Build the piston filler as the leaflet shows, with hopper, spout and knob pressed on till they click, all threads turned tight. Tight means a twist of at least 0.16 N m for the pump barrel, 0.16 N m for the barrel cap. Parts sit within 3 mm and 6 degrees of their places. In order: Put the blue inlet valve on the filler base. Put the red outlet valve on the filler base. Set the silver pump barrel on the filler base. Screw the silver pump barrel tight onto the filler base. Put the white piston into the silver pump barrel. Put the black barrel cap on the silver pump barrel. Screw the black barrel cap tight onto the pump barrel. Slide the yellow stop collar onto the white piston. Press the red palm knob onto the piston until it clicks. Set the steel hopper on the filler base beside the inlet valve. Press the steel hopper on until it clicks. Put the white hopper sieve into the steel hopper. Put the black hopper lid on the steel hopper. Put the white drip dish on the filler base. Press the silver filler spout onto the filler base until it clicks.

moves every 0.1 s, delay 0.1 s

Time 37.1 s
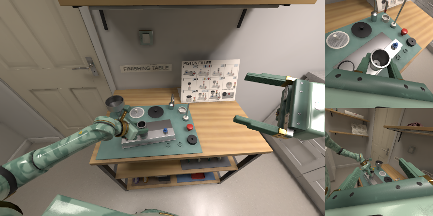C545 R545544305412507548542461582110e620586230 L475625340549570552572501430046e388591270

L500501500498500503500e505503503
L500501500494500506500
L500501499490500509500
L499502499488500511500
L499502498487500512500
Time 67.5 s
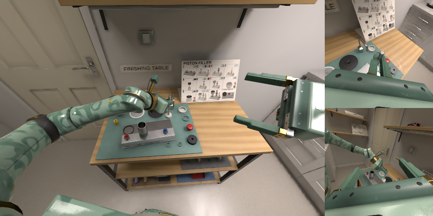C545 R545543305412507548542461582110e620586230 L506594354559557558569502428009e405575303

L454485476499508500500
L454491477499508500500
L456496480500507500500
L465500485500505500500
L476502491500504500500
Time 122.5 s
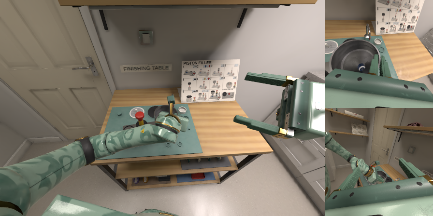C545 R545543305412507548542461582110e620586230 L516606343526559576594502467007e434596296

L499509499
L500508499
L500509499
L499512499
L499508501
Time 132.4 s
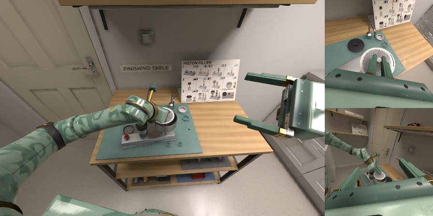C545 R545543305412507548542461582110e620586230 L501600344538568563585501447013e411583301

hold
L500500499
hold
L500499500
L502498504499500501500
L504498508497500502500
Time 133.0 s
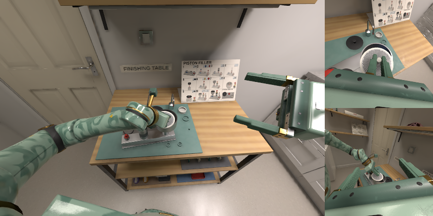C545 R545543305412507548542461582110e620586230 L501602341538568562585501447013e411584300

L505499509
L504501506498500501500
L502502504
L501501504499500501500
L501501503
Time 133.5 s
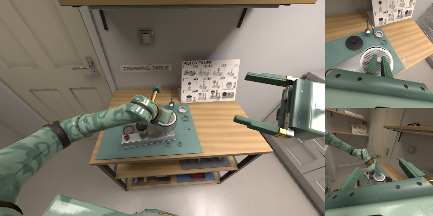C545 R545543305412507548542461582110e620586230 L503602344536572560585501447013e415583302

L501502502
L501504501499500501500
L501505501498500501500
L501505501498500501500
L501505501
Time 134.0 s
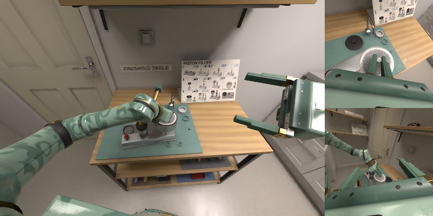C545 R545543305412507548542461582110e620586230 L504604346535573558585501447013e416583303

L500506501502500499500
L499506500504500497500e495510490
L499504499504500497500e496508492
Le498503497
hold
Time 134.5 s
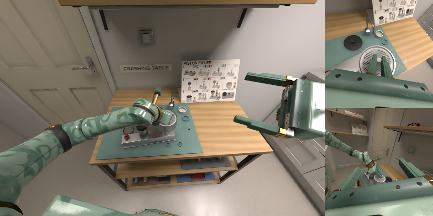C545 R545543305412507548542461582110e620586230 L504607346537571560585501447013e415585301

hold
L499510499502500499500
L499520499503500499500
L499522499502500499500
L500516499501500499516
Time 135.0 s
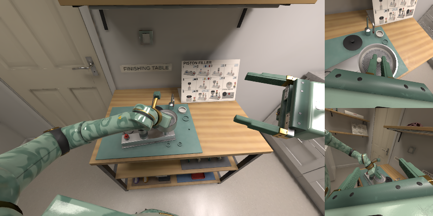C545 R545543305412507548542461582110e620586230 L504611346537569562585502447013e414587298

L500508499
hold
hold
hold
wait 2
L497490495
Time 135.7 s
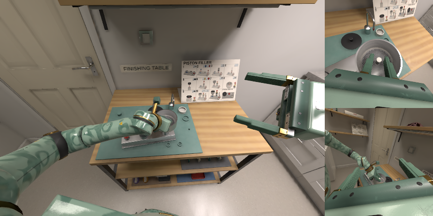C545 R545543305412507548542461582110e620586230 L504616346538568563585501447029e413589297

L494479490
L491469488
L490465492499500501500
L489470512496498503500
L488479534492496504500
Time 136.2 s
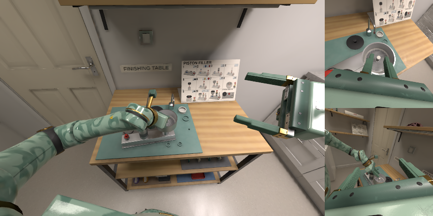C545 R545543305412507548542461582110e620586230 L500603342537569562585502447029e410585299

L488489547490495505500e510480518
L488498551490496505503
L488509549491496505500
L488518547491495505503
L489528543491495505500
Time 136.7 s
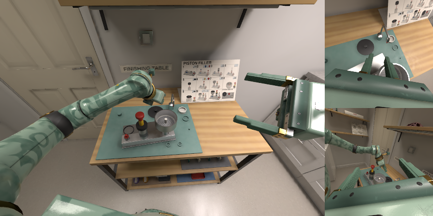C545 R545544305413507548542461582110e620586230 L493602367525582551589501454035e416576308

L490534539491495505504
L491540534491495504500
L491543530491496504504
L492544526492496504500
L494542521492496504500
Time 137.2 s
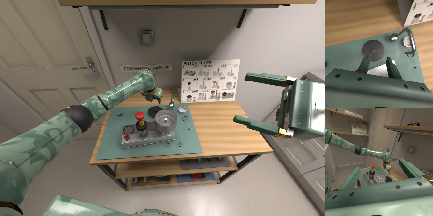C545 R545544305413507548542461582110e620586230 L488622386515592537592500462043e429574312

L496535515494496503500
L497523509497497502500
L498512504499499502500
hold
hold
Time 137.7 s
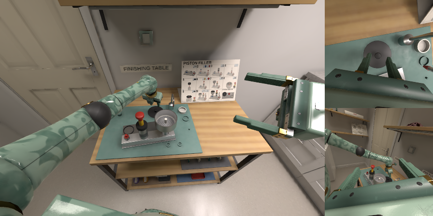C545 R545543305412507548542461582110e620586230 L486635392509595529594501466043e445572314

hold
L499500500
L498500499 B500499500
L498500499 B501498500
L497500499 B502497500
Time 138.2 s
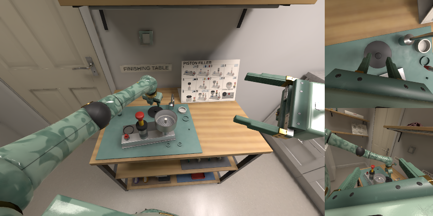C545 R545543305412507548542461582110e620586230 L486636392509595529594501466043e445572314

L496499499 B502497500
L495499498 B502496500
L493499497 B503495500
L493500497 B503494500
L493500498 B504493500
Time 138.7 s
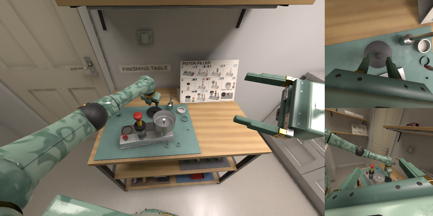C545 R545543305412507548542461582110e620586230 L484635391509595529594502466043e442573314

L492500497 B504492499
L490500497 B505491499
L489499497 B505490500
L489499497 B505490500
L488500496 B506489500
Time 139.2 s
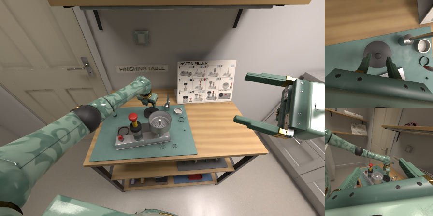C546 R545544305412507548542461582110e619586230 L479635390509595529594502466043e435575312

L487500495 B506488500
L486500496 B506488500
L486499495 B507488499
L485499495 B507487499
L485500496 B507486500
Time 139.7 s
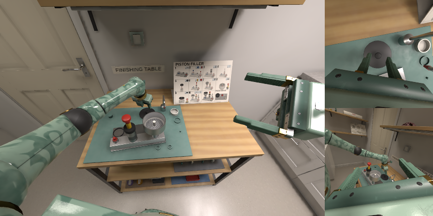C545 R545543305412507548542461582110e619586230 L471635387509595529594502466043e427576310

L485500495 B508486500
L484500495 B508486499
L483500495 B508485499
L483499495 B508485500
L484499495 B508485500
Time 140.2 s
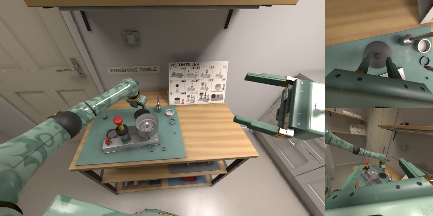C545 R545543305412507548542461582110e619586230 L463635385509595529594502466043e419577308

L483500495 B508484500
L483500494 B508484500
L483500494 B508485499
L483500495 B508485499
L482499495 B508484500
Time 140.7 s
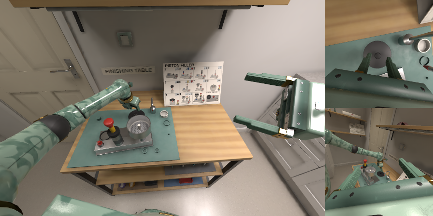C545 R545544305412507548542461582110e619586230 L454636382509595529594502466043e411578304

L483499495 B508484500
L483499495 B508485499
L484500495 B508485499
L483500495 B508485500
L484500494 B508486500
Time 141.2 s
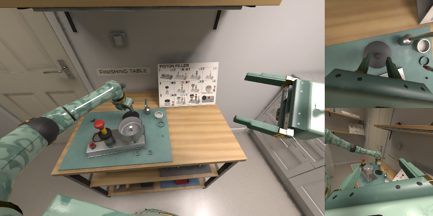C545 R545543305412507548542461582110e619586230 L445635379509595529594501466043e404577301

L485500495 B508486500
L485499496 B507486499
L486499496 B507487499
L486499495 B507488500
L487500495 B506488500
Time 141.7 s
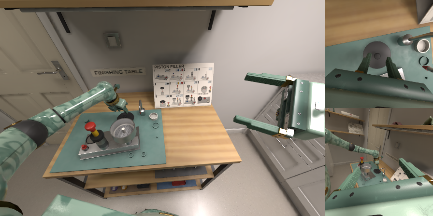C545 R545543305412507548542461582110e619586230 L437635377509595529594501466043e397576298

L487500496 B506489500
L488499496 B506489500
L488500497500499500500 B505490500
L490500497 B505491499
L491500496 B504492499
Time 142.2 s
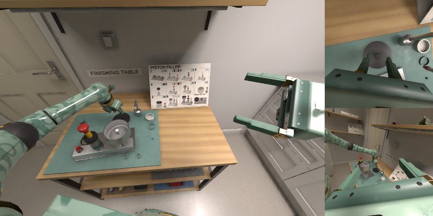C546 R545544305412507548542461582110e619586230 L431636375509595529594501466043e393575295

L492500497 B504492500
L493499497 B504493500
L493499498 B503494500
L494500499 B503495500
L494500498 B502496500
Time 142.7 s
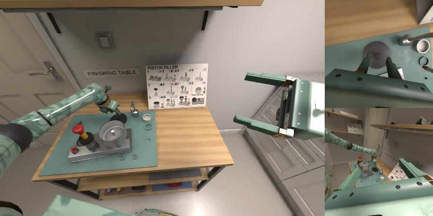C546 R545544305412507548542461582110e620586230 L427635374509595529594501467043e391574293

L496500498 B502496500
hold
L499499500
B500499500
hold
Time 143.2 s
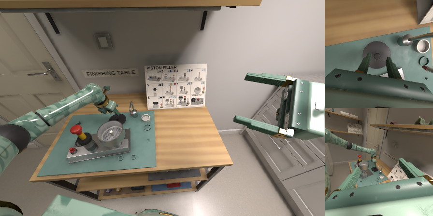C545 R545544305412507548542461582110e620586230 L425635373509595529594501466043e390574292

hold
hold
hold
hold
Le497492503
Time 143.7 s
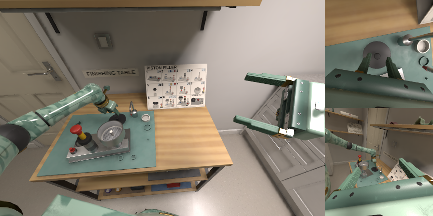C545 R545543305412507548542461582110e620586230 L425635373509595529594501467043e390573292

Le495484505
Le495481506
Le496482506
Le496482507
Le497482507
